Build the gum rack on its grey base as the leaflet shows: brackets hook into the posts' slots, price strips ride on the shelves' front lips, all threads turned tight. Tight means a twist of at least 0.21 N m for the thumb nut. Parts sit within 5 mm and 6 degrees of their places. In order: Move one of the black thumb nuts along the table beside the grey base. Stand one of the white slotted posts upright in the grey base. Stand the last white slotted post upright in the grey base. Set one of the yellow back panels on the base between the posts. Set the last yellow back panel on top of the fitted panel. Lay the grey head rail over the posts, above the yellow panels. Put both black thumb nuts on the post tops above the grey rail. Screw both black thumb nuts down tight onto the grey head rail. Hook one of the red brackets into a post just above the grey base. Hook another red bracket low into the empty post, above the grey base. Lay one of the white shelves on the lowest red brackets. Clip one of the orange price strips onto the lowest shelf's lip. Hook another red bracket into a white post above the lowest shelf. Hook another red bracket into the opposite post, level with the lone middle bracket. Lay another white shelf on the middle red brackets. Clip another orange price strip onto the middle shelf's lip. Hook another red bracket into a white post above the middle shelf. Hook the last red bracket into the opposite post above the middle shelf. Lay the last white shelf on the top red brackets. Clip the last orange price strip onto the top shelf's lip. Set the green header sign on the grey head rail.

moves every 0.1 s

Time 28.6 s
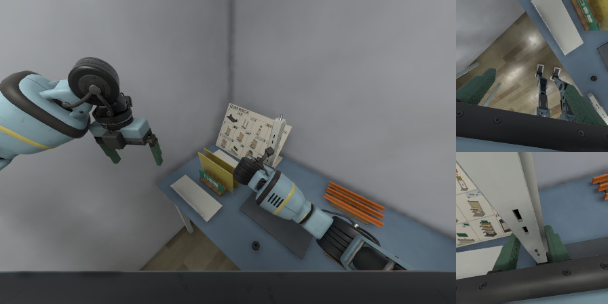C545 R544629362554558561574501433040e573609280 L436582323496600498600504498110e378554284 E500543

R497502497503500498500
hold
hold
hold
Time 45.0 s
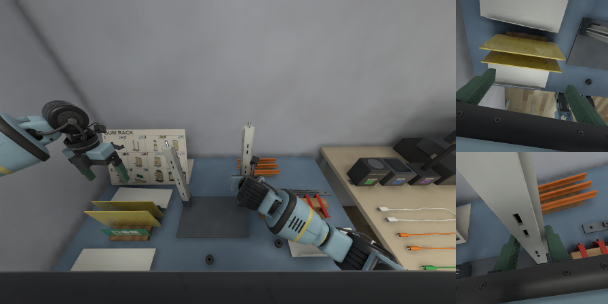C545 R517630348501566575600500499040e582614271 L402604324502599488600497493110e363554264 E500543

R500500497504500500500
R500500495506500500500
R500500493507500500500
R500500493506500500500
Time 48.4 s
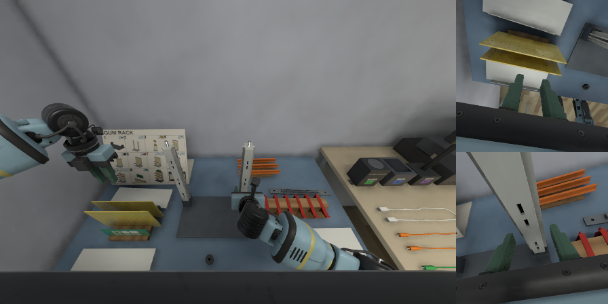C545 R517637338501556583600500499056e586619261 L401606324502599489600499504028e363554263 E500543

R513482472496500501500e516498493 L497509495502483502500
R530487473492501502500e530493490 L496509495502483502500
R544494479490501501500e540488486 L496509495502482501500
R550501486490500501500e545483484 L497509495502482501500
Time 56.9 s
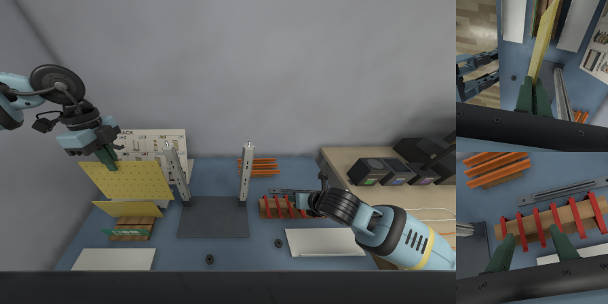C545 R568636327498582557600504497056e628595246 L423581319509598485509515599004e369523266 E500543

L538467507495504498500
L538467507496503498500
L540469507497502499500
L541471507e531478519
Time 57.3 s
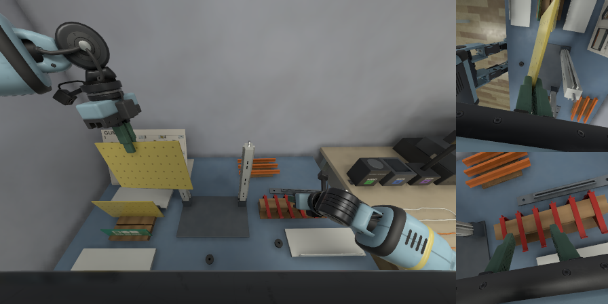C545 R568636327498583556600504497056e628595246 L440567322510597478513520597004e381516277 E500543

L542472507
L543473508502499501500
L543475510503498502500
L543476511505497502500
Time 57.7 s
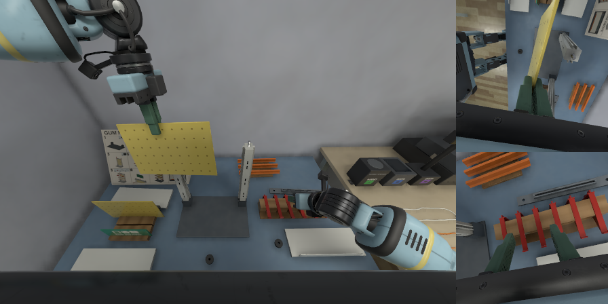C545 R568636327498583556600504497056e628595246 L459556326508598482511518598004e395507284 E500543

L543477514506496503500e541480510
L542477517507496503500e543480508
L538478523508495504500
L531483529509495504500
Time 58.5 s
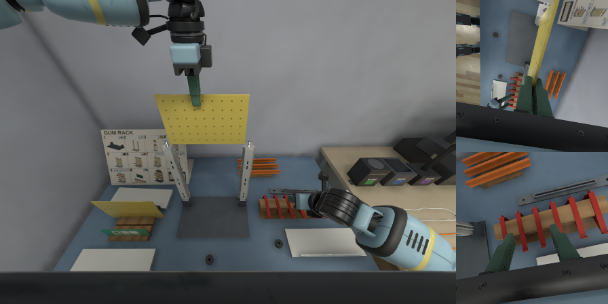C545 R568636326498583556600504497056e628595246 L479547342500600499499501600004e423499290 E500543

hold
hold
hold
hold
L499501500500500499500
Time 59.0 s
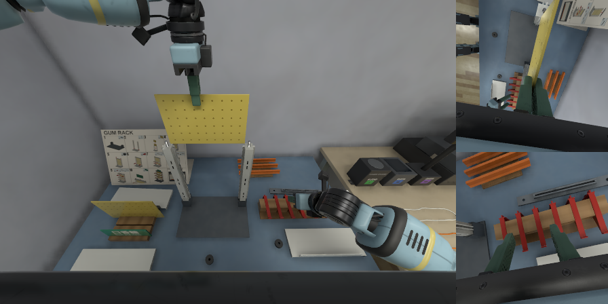C545 R568636326498583556600504497056e628595246 L479547342500600500499500600004e423499290 E500543

L498502500500500497500
L498504500500500497500
L498506501500500497500
L499507501
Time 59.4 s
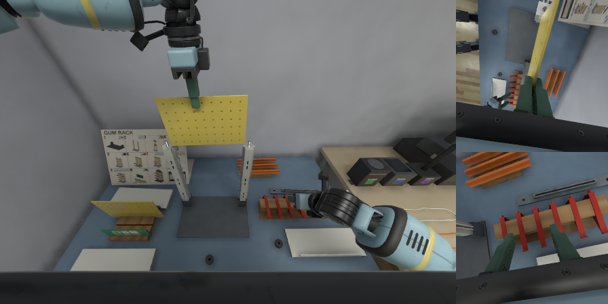C545 R568636326498583556600504497056e628595246 L479549343504600500499500600004e420501291 E500543

L499507500
L499507499
L498507500
L499506500
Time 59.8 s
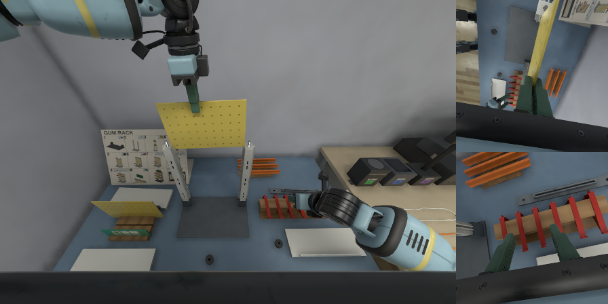C545 R568636326498583556600504497056e628595246 L478552343505600500499500600004e418502291 E500543

L500505500500500501500
L500503500
hold
hold
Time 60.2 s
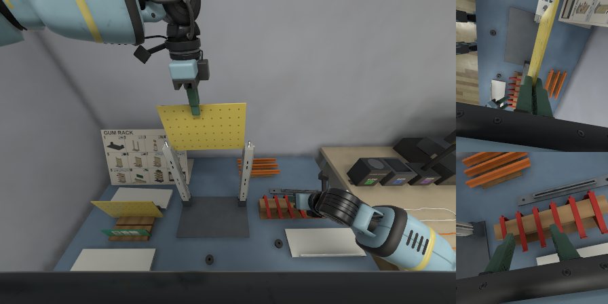C545 R568636326498583556600504497056e628595246 L478553343504600500499500600004e419502291 E500543

hold
L501505500500500501500
L503511500500500502500
L504518500500500502500e507501503
L504524500500500502500e505504504
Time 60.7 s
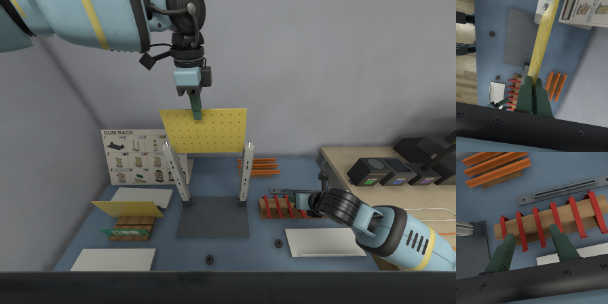C545 R568636326498583556600504497056e628595246 L479558343502600500499500600004e420503292 E500543

L502533499e501510507
L500542500
L500544500
L500546500
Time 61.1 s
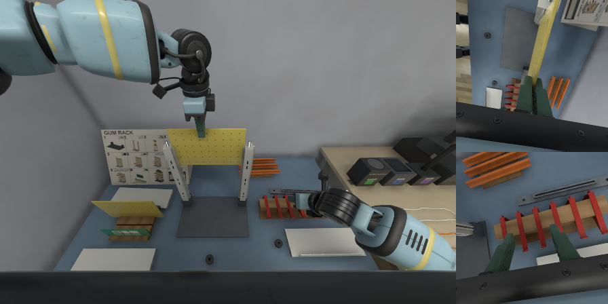C545 R568636326498583556600504497056e628595246 L480575343500600500499500600004e420509296 E500543

L500545499
L500544499500501500500
L500545500e504518509
L500545500e505518508
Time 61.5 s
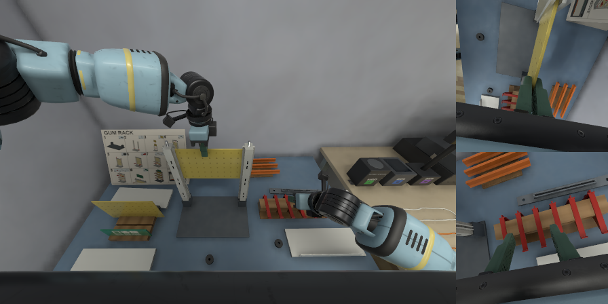C545 R568636326498583556600504497056e628595246 L480595343500600500500500600004e420518300 E500543

L500544500e505520508
L500545500
L500546500
L500544499
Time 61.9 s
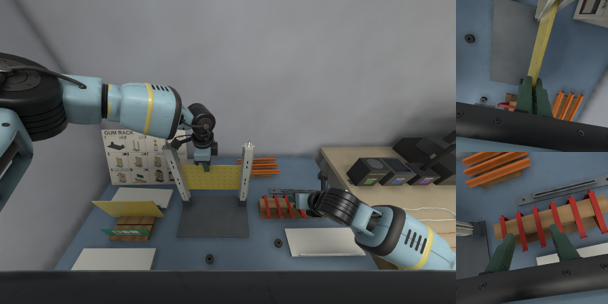C545 R568636327498583556600504497056e628595246 L480616343500600500500500600004e422528304 E500543

L500538499
L500532500
L500521500
L500512500
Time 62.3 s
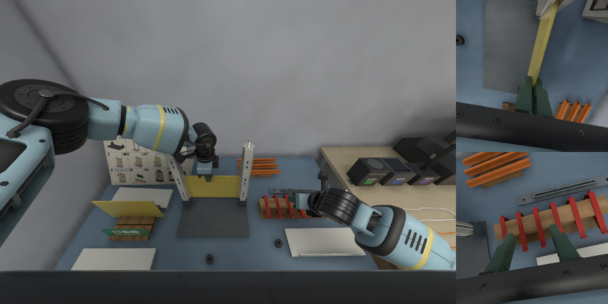C545 R568636327498583556600504497056e628595246 L479630343500600500500500600004e424536306 E500543

L500504500
hold
hold
L500502500
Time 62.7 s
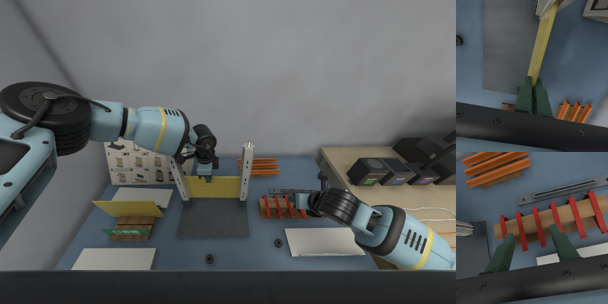C545 R568636327498583556600504497056e628595246 L479631343500600500500500600004e424537306 E500543

L500502500500500500524
hold
L500501500
hold
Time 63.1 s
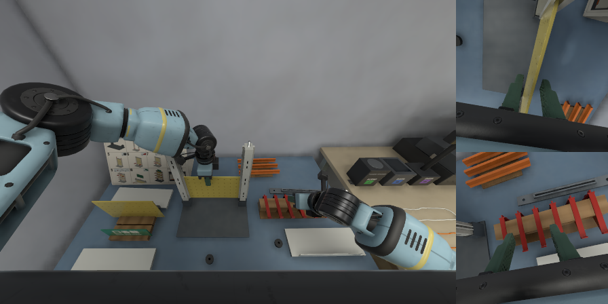C545 R568636327498583556600504497056e628595246 L479631343500600500500500600028e424537306 E500543

L500497500
L500486500
L499474500e497481497
L498466502
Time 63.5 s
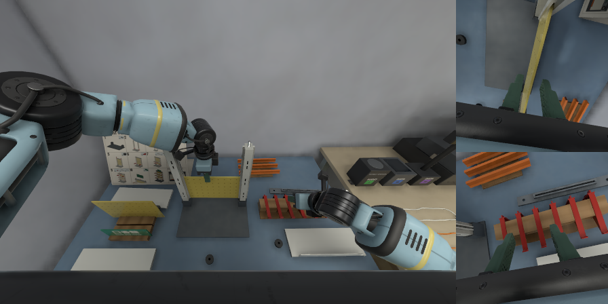C545 R568636326498583556600504497056e628595246 L479623343500600500500500600028e423533305 E500543

L495464505
L489461516
L483461524
L477463528500500501500
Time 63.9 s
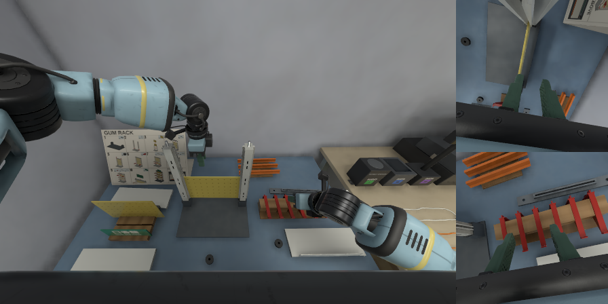C545 R568636326498582557600504497056e628595246 L474607350500600500500500600028e420526303 E500543

L473465529
L468469528501500500500
L464472526
L458478522
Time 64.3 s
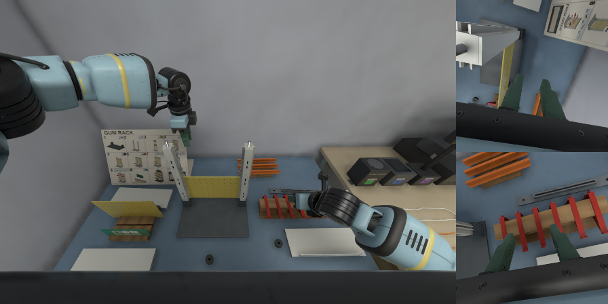C545 R568636326498582556600504497056e628595246 L459593362500600501500499600028e415524301 E500543

L453485516e482496493
L450493507501500501500
L449500499
L450509490501500500500
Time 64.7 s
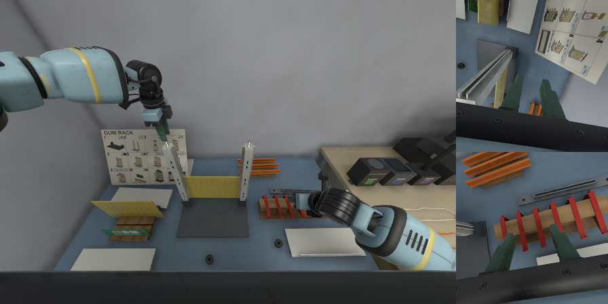C545 R568636326498582556600504497056e628595246 L437591364500600502500498600028e404523297 E500543

L452515483
L455519478
L459521475e460512475
L463523472501500500500e462514474
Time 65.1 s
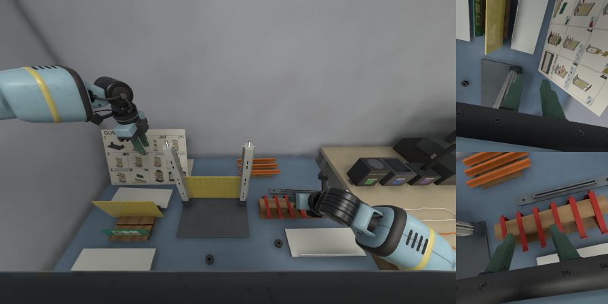C545 R568636326498582556600504497056e628595246 L418600354500600503500497600028e386526287 E500543

L465525470e464514472
L466527468e465520470
L468529467e468522469
L470527468501500500500e472518468
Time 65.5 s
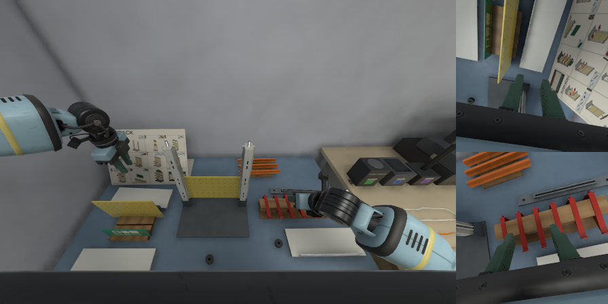C545 R568636327498582557600504497056e628595246 L404612340500600504500496600028e371534274 E500543

L472530467e475521468
L474532466e477523467
L477530469501499500500e482517470
L483529476e489514479
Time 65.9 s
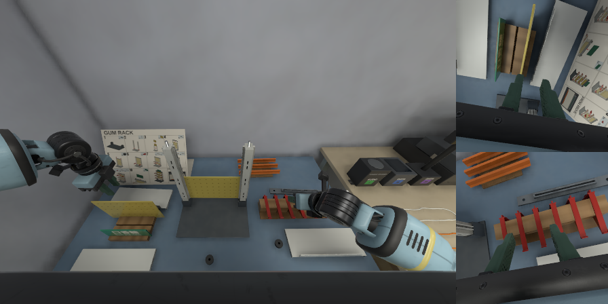C545 R568636326498583556600504497056e628595246 L393625326500600505499495600028e362542260 E500543

L490524485e493514486
L495515493e497510494
hold
hold
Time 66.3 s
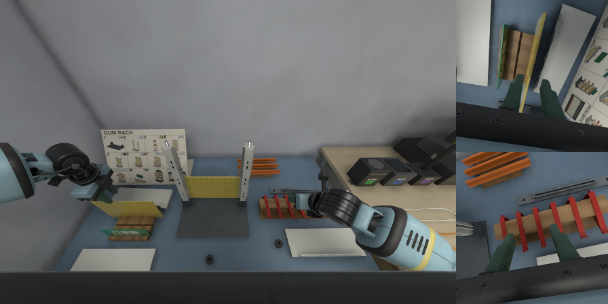C545 R568636326498583556600504497056e628595246 L391630323500600505499495600028e360546256 E500543

hold
L500505500
L501511500
L501517500
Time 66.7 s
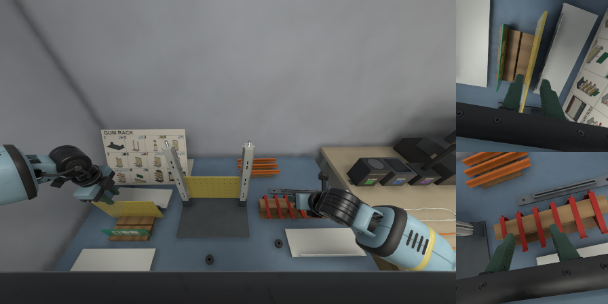C545 R568636326498583556600504497056e628595246 L391633323500600505499495600028e360547257 E500543

L500521500
L500521500
L500518500
L500514500
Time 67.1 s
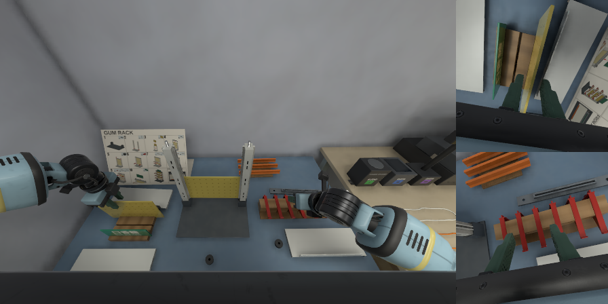C545 R568636326498583556600504497056e628595246 L391642323499600505499495600028e361550260 E500543

L500510500
L500505500
hold
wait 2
L500500500500501500472
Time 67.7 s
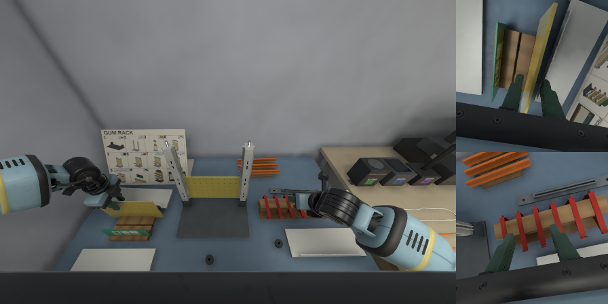C545 R568636326498582556600504497056e628595246 L391644323499600505499495600028e362550261 E500543

hold
L500500500500500500500
hold
hold
hold
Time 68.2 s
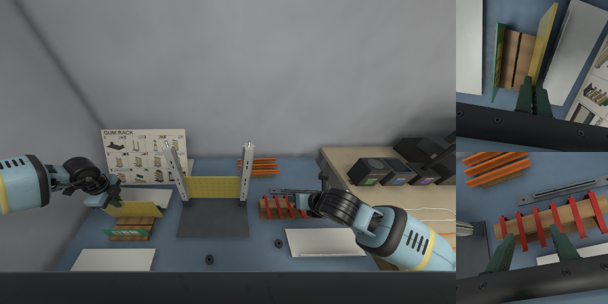C545 R568636326498583556600504497056e628595246 L391644323499600505500495600004e362550261 E500543

L500494500
L500482500
L505471501
L514465503e500487499
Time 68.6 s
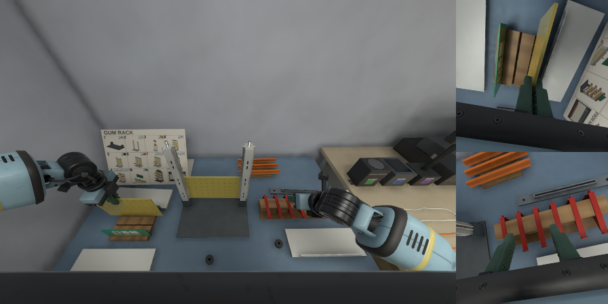C545 R568636326498582557600504497056e628595246 L392637323499600505500495600004e361549259 E500543

L522460504499500500500
L528456504
L532456502
L533455502
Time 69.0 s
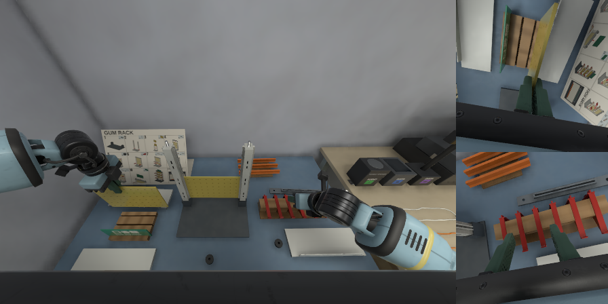C545 R568636327498583556600504497056e628595246 L402622325499600504500496600004e362543261 E500543

L533455501499500500500
L534456501e511478515
L535456500
L535457500499499500500
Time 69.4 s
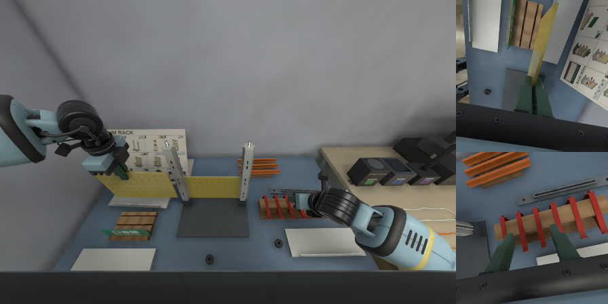C545 R568636326498583556600504497056e628595246 L418600325499600503500497600004e367534267 E500543

L535458500
L536457500
L537458500
L537459500499500499500e524475517
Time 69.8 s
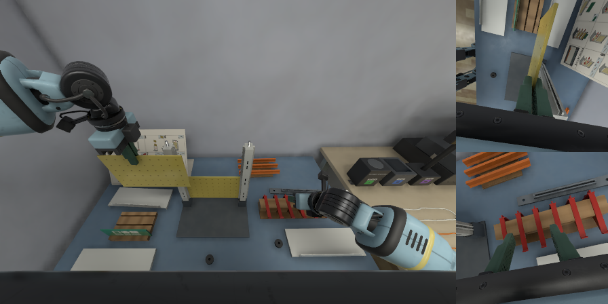C545 R568636326498583556600504497056e628595246 L432583325499600503499497600004e375525275 E500543

L537459500e527473516
L538459501499500500500
L539460503
L540462504
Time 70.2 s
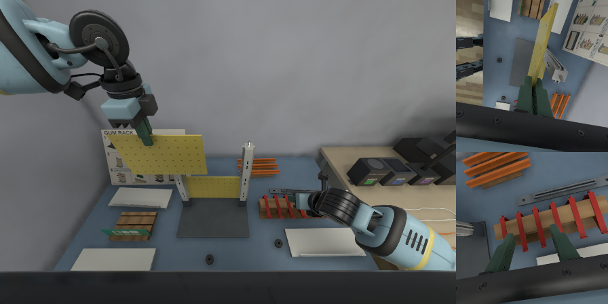C545 R568636327498582556600504497056e628595246 L451563326500600501499499600004e387514282 E500543

L541463507
L542465511499500500500e542479514
L541470518e546483515
L540477526e548489515
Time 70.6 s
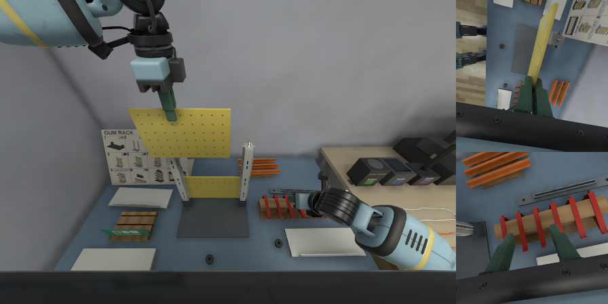C545 R568636327498582557600504497056e628595246 L469548331500600499499501600004e406506289 E500543

L532488529
L520499527
L509506520
L503505511
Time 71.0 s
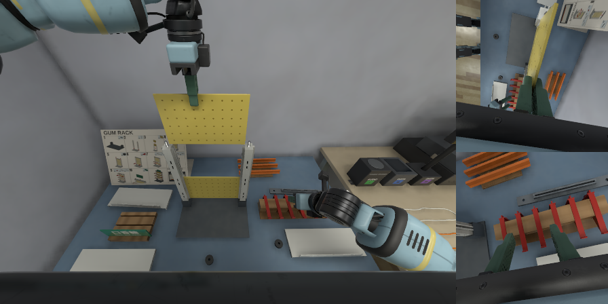C545 R568636326498583556600504497056e628595246 L478546341499600499499501600004e420506294 E500543

L501501504
L500500501500500499500
L500500500
hold
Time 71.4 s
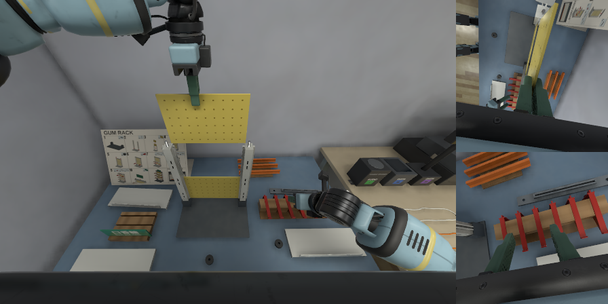C545 R568636326498582556600504497056e628595246 L479547343500600500499500600004e420507295 E500543

hold
L498501499500500498500
L496502499500500497500
L495504500500500497500
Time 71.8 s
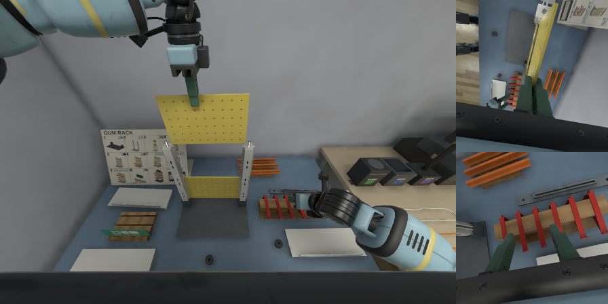C545 R568636326498583556600504497056e628595246 L478547342503600500499500600004e418507294 E500543

L496506500499500497500
L498507500
L499507500
L499507500
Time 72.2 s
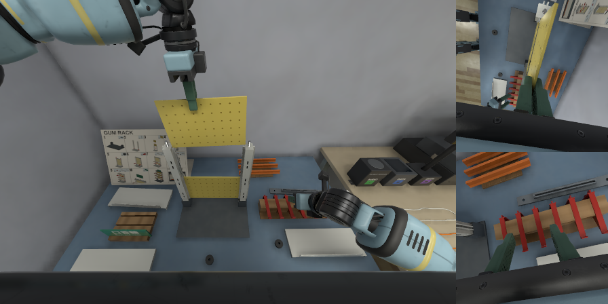C545 R568636326498583556600504497056e628595246 L477550342505600499499501600004e416509295 E500543

L498507500
L499506500
L500506500
hold
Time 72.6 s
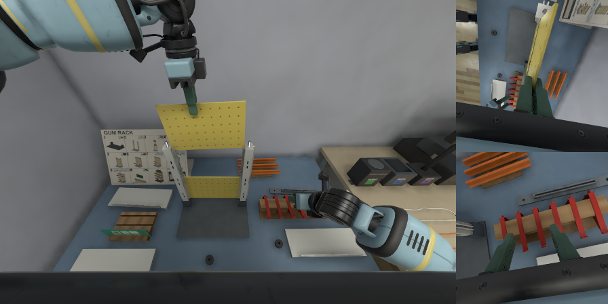C545 R568636326498583556600504497056e628595246 L477553342505600499499501600004e415510295 E500543

hold
L500499500
hold
L500500500500500501500
L502505500
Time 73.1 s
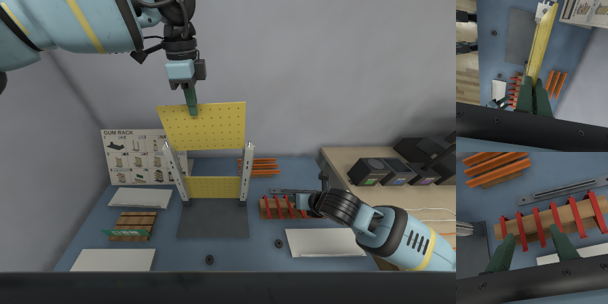C545 R568636326498583556600504497056e628595246 L476554342505600499499501600004e415510295 E500543

L503510500500500502500
L503518500500500503500
L503525499
L502535500500500501500e499511505
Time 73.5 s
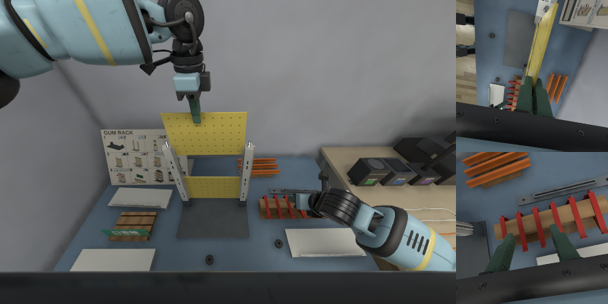C545 R568636326498583556600504497056e628595246 L478560343501600499499501600004e416513297 E500543

L500542500
L500545499
L500545499500501500500
L500539500
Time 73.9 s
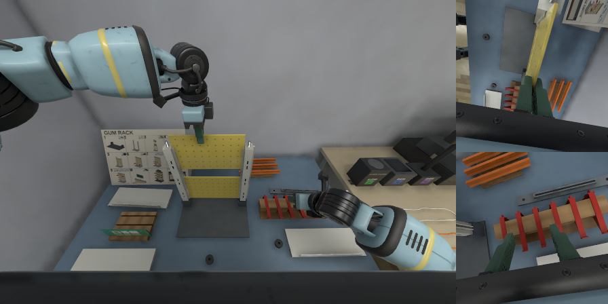C545 R568636326498583556600504497056e628595246 L478578343501600499499501600004e414521300 E500543

L500532500
L500521500
L500512499
L500505499
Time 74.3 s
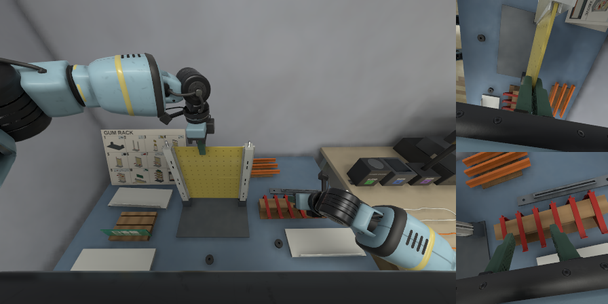C545 R568636326498583556600504497056e628595246 L478591343500600499500501600004e414526301 E500543

hold
hold
R500500500500500500478 L500502500499500499524
hold
